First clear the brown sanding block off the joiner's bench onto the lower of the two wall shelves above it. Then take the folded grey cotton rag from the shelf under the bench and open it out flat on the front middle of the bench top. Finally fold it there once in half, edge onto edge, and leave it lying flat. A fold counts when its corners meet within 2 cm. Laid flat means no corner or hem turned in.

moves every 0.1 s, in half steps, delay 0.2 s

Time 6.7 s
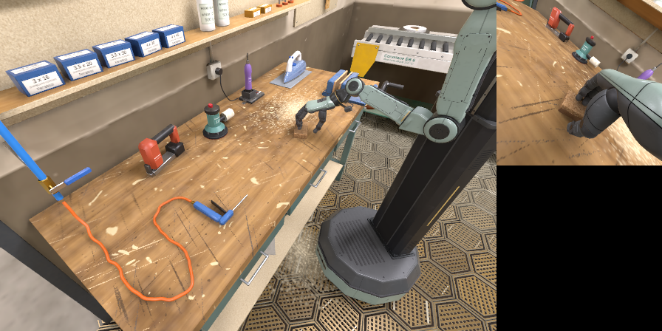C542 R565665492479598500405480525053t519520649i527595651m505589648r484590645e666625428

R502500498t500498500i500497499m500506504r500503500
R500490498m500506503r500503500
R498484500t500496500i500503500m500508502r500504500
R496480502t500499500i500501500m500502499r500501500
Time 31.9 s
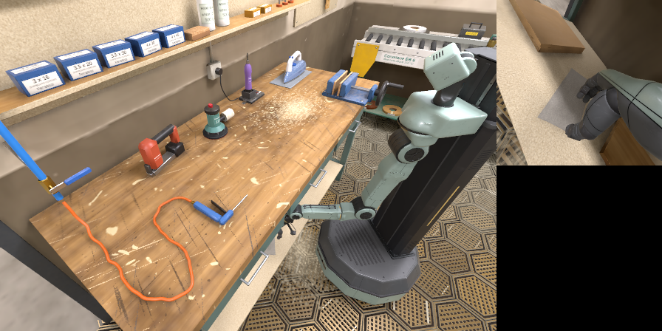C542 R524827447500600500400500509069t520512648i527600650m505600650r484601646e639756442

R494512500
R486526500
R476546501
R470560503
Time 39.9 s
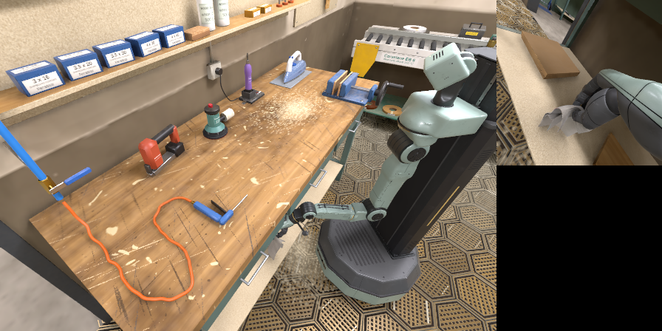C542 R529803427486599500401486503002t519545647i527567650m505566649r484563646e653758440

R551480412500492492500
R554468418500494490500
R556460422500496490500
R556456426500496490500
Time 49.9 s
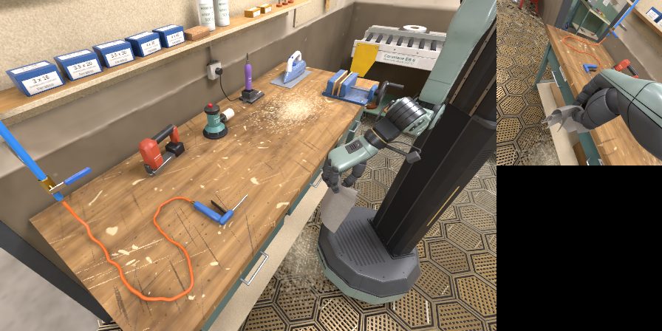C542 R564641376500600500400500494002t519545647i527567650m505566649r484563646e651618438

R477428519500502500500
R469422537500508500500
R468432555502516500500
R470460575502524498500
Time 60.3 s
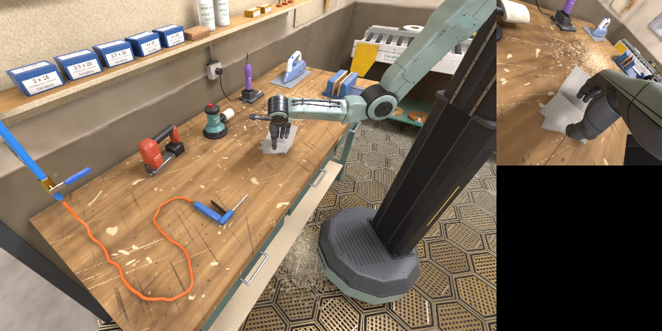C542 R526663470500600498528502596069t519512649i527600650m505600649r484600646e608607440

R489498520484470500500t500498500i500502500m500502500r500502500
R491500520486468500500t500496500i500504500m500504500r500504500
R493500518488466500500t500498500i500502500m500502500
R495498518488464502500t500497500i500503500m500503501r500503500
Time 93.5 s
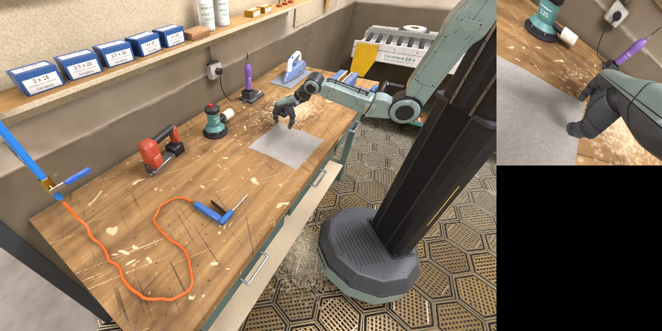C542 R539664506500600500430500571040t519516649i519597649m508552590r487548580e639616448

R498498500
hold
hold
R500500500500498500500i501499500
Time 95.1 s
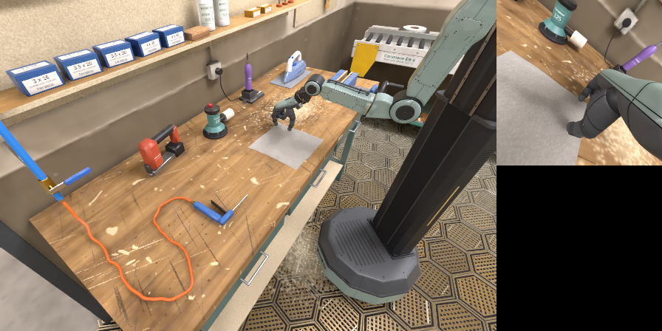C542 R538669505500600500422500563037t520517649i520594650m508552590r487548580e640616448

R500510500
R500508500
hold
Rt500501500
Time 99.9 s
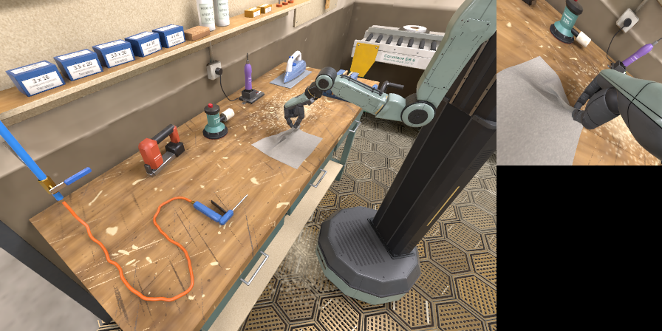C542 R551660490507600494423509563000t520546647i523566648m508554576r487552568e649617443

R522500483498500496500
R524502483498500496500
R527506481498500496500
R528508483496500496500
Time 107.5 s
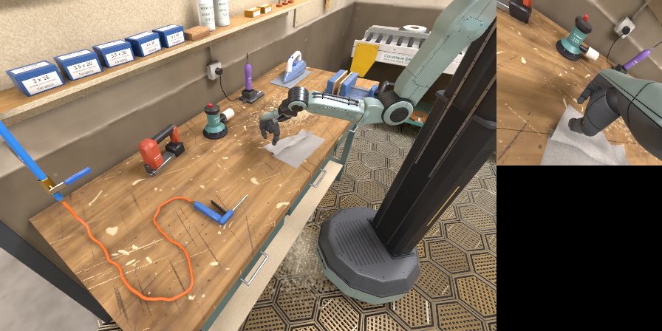C542 R518662468500600500442500582024t519526649i520586650m508552589r487548580e624613442

R506512502500504500500
R512524502498508498500
R516534502496508498500
R514538504496510498500
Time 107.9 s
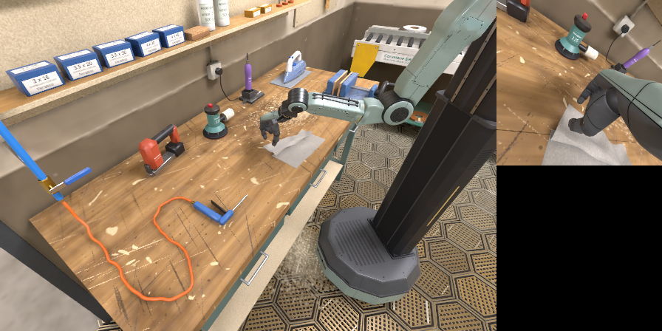C542 R520665468501600499445502584024t519526649i520586650m508552589r487548580e625613442

R510534504
R504522502
hold
R502508498
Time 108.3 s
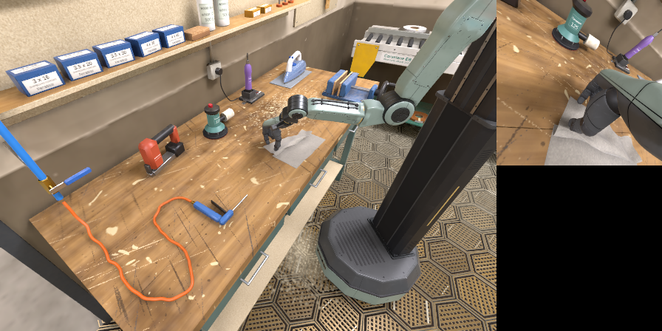C542 R521671469501600497448503586023t519526648i520585649m508552589r487548580e626614442

Ri499501501
hold
Rt501499501i499502501
Rt501501500i500499500
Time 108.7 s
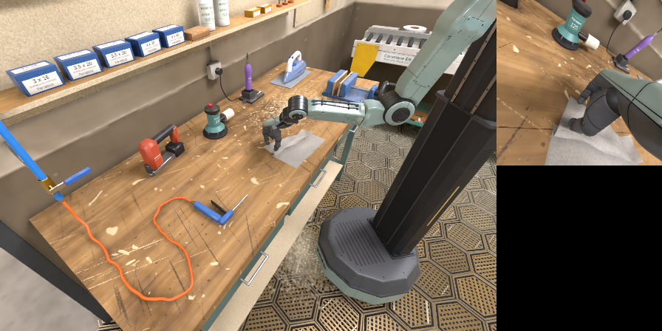C542 R521670469501600498448502586023t519526648i520585650m508552589r487548580e626614442

R502510498t500503500i500497500
R504510496t501507499i501493499m500500498r500500498
R506508494t501510498i502489498m501500496r500500496
R506508492t501509498i502489498
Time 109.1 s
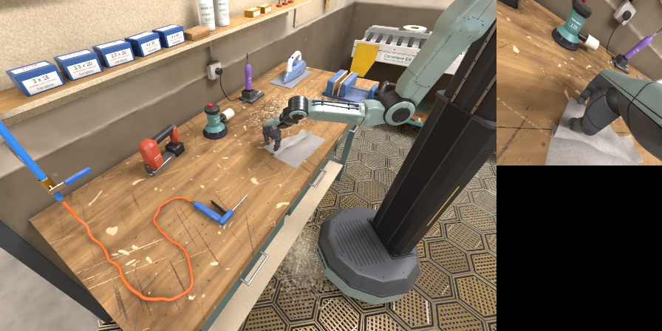C542 R521671468500600498449502586017t520531648i520583650m508552587r487548579e626614442

R506508492t500506499i501492499m500500496r500500496
R506506494t500504500m500500496r500500497
R506506494t500503500i500497500m500500496r500500497
R504506494t500504500i500496500m500500496r500501497
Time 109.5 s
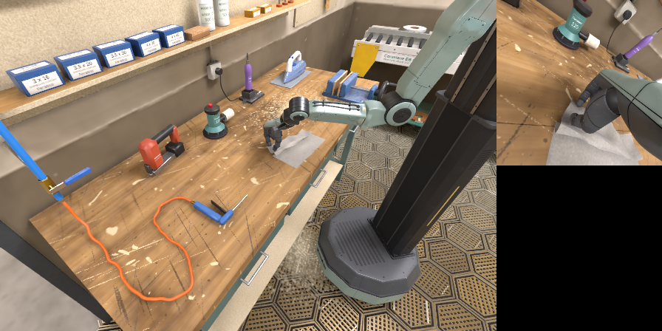C542 R522671467501600498448502586004t521539647i522573648m508552582r487549574e627614441

R504506494t500504499m500500496r500501497
R504506494t500504499i501496499r500501497
R506506492t500504499i501496499m500501498r500501497
hold
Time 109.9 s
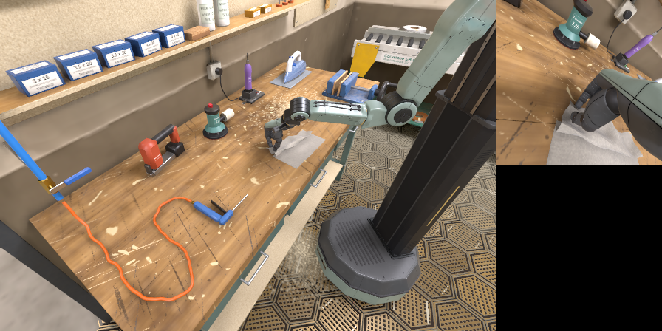C542 R523671466501600498448503586000t521542646i522569648m508552578r487550570e628614441

R504504496m500502498r500501498
Rr500502499
hold
hold
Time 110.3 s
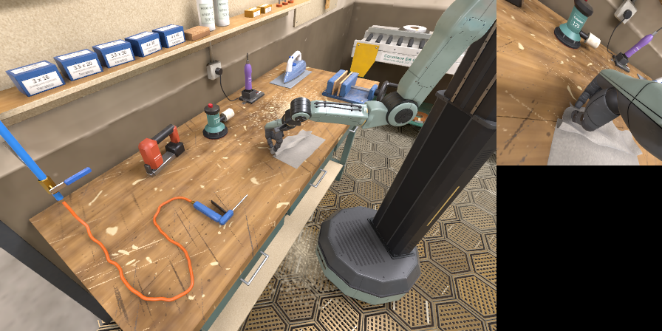C542 R523671465501600497448503586000t521544646i522569647m508554576r487552567e628614441

hold
Rt500506499i501494499
Ri501493498
R502502500t500507498i501492498
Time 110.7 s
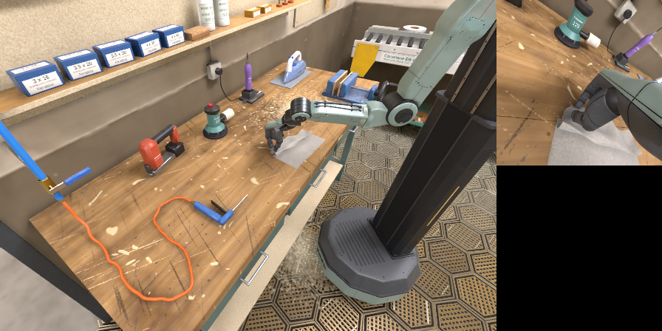C542 R523671465501600497448503586000t521544646i522568648m508554575r487552568e628614441

R500502500t500507498
R500500500i501493498
Rt500507498i501493498
R500498500
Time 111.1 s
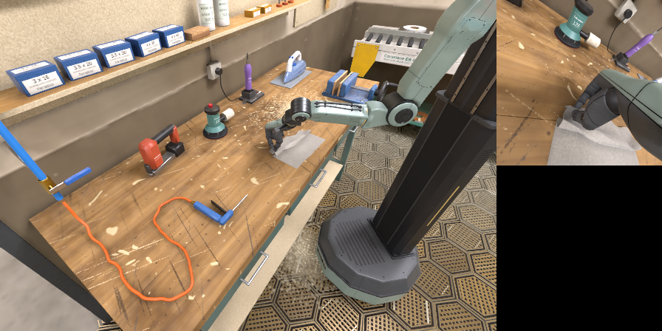C542 R523671465501600497448503586000t521546646i523566648m508554575r487552568e628614441

R500496500t500508498i501492498
R500492500
R500488500
R500484500t500510497i501491497
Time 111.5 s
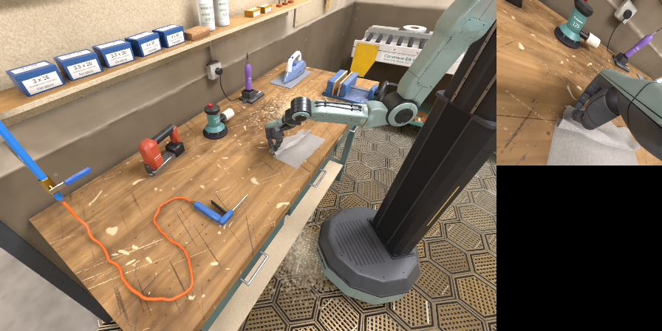C542 R524670465501600497448503586000t520546647i522565648m508554575r487552568e628614441

R500484500
R500488500t501510497
Ri502490497
hold
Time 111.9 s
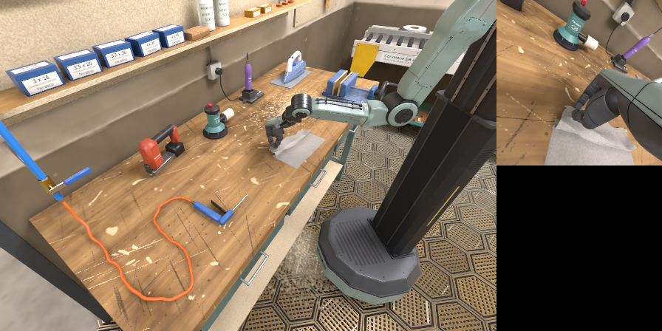C542 R524667465501600497448503586000t520546647i522566648m508554575r487552568e628614441

Rt501511497
Ri501490496
R500498500t500512496i501489496
R504490496500496500500
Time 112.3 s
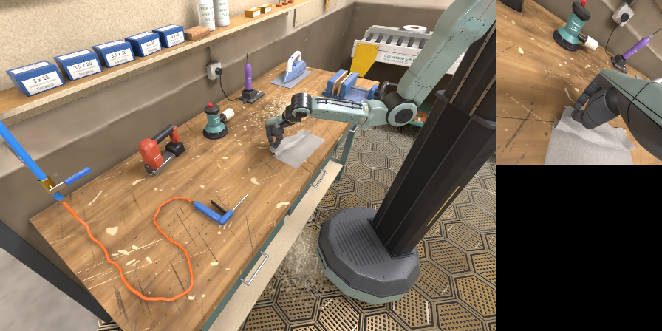C542 R524667465501600497448503586000t520546648i522565649m508554575r487552568e628614441

R508480490500490500500
R512476486500488500500
R514474484502490500500t501512496
R515476482502492502500
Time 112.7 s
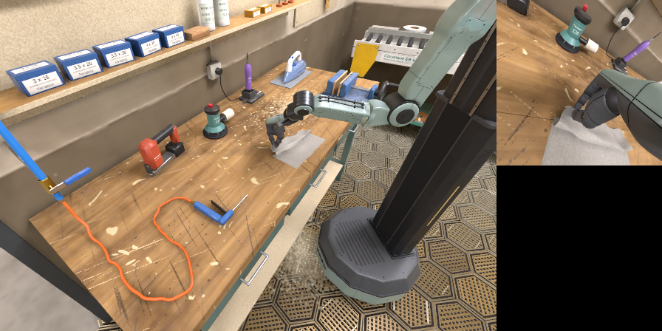C542 R525663463502600497443503582000t520546648i522565649m508554575r487552568e630615441

R515480480500492500500
R513486482500492500500
R514488484500494500500
R517492479500494500500
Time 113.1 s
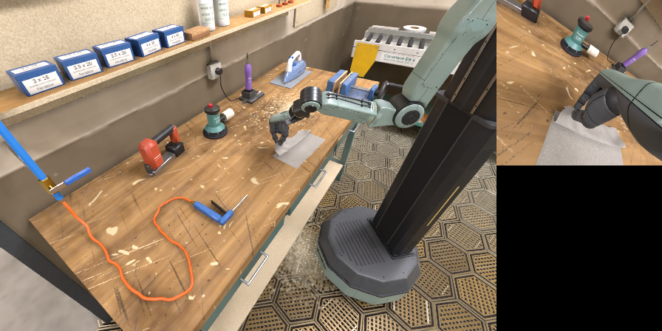C542 R528659459501600499438502579000t520546648i522565649m508554575r487552568e635616440

R521492475500492500500
R521494475500492500500
R519500477500494500500
R515502480500494500500
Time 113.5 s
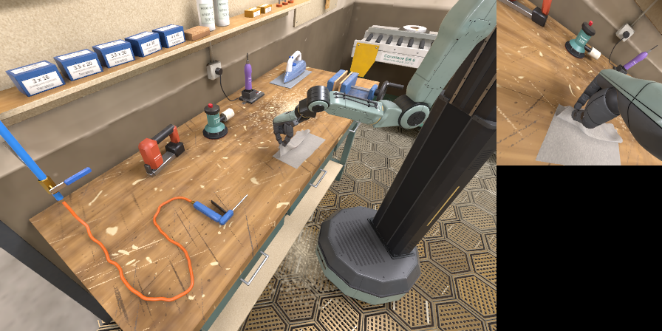C542 R532657454501600499434501575000t520546648i522565649m508554575r487552568e639617440

R515504480500494500500
R519510477500492500500
R521512475500492500500
R517512479500494500500
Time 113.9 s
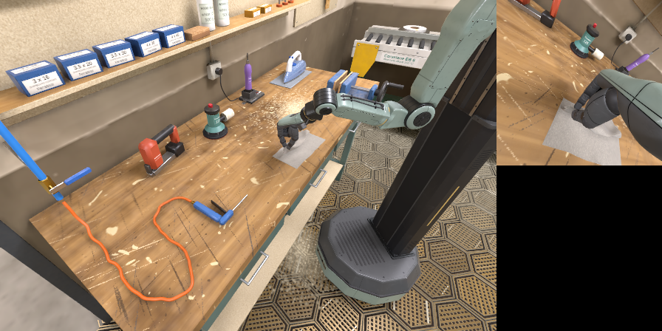C542 R536658449500600500430501572000t520546648i522565649m508554575r487552568e644617439

R514512484500496502500
R512518486500496500500
R514524484500496500500
R512526486
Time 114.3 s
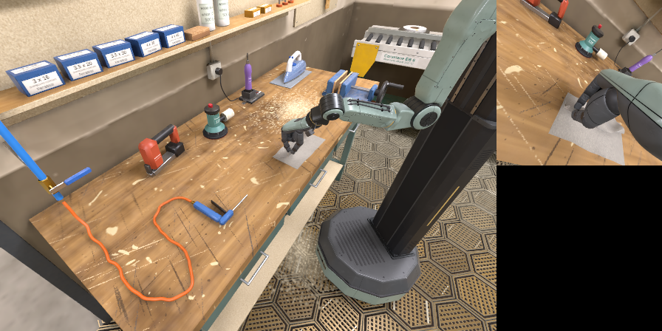C542 R539661445500600500428500569000t520546648i522565649m508554575r487552568e648617440

R510528488
R508532492
R506530494
R504518496
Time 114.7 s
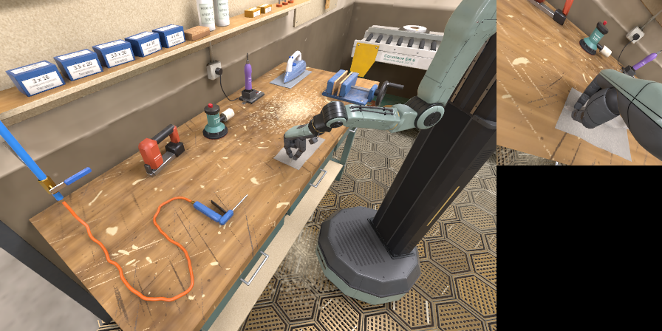C542 R542668442500600500427500568000t520546648i522565649m508554575r487552568e651618440

hold
hold
R506500496
R512498490
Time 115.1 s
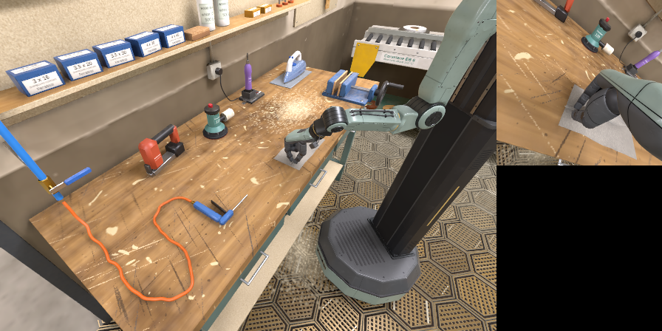C542 R542670442500600500427500568000t520546648i522565649m508554575r487552568e652618440

R514498490t500508498i501493498m500500502r500498502
R514500490t500501500i500501500m500498508r500497508
R516500488t499494501i499508501m500498509r500499508
R516500488t499495501i499506501r500498508
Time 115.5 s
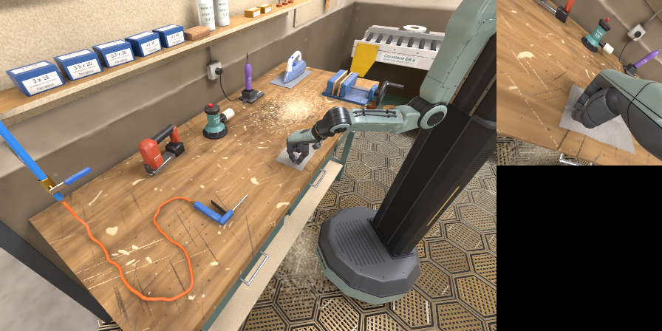C542 R545669440500600500427500568000t520546648i522566649m508553579r487550571e654618440

R518498487t499493501i499507501r500499506
R518494485t500497500i500502500m500500503
R514486494t500495500i499504500r500500501
R508478504t500499500i500501500m499500503
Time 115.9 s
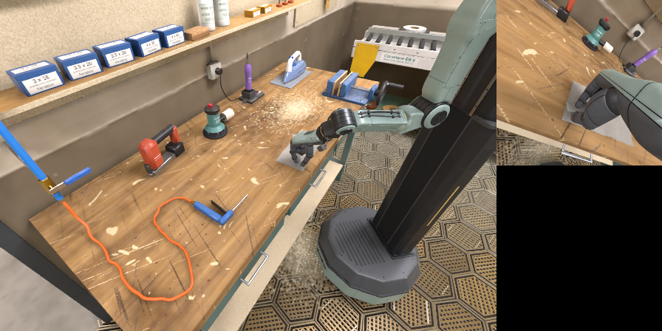C542 R548669437500600500427500568004t519539649i521573650m508552586r487548580e657618441

R507470520t500497500i499504500m499500503
R505466536t500499500i500502500
R504472560t500495500i499505500
R500480582t500499500i500501500
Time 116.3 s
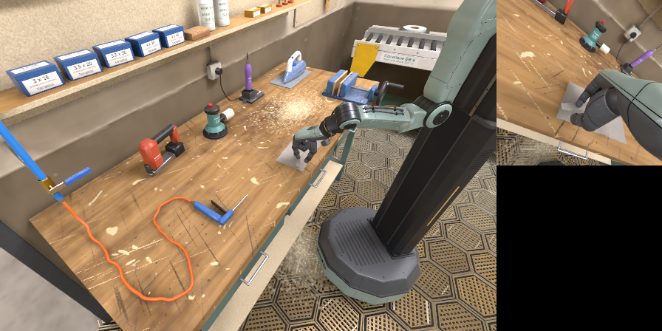C542 R550662442500600500427500568009t519536649i521576650m508552590r487548580e659617442

R499486594t500496500i499504500
R499488598500498500500t500499500i499501500
R501492598502494500500t500495500i499505500
R503498596502490498500t501499500i500501500
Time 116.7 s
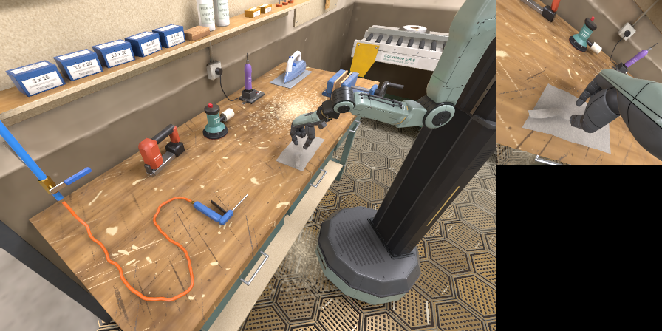C542 R551659463500600499426501567014t519533649i520579650m508552590r487548580e660617440

R503504594500486498500t500496500i499504500
R503506592500484498500t500499500i500501500
R505508586500484498500t500496500i499505500
R504508576500486500500t500499500i500501500
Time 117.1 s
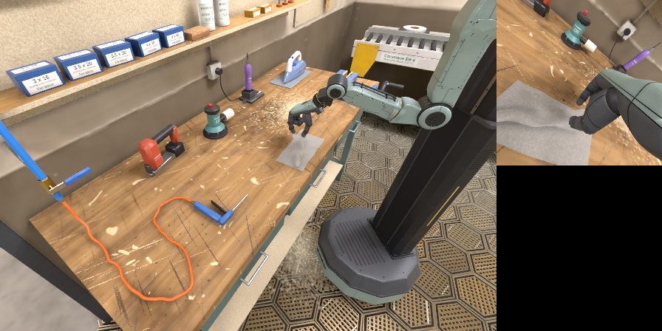C542 R552659481502600498420503560019t519529649i520582650m508552590r487548580e657618439

R504506556500490500500t500497500i499504500
R501504534502494500500
R500502516502496500500t500498500
hold
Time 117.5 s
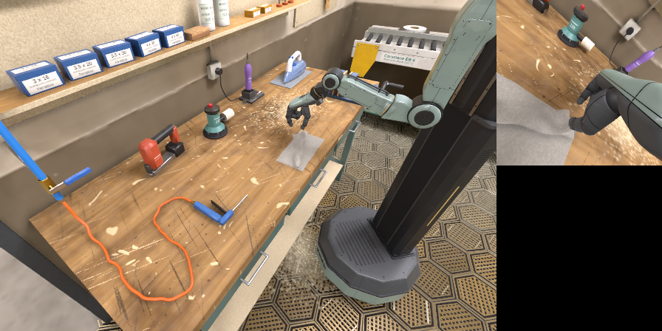C542 R552661494503600498415503553023t519527649i520586650m508552590r487548580e653618441

hold
hold
Rt500497501i500504500m500501501
Rt500481502i500521498m500505512r499500507
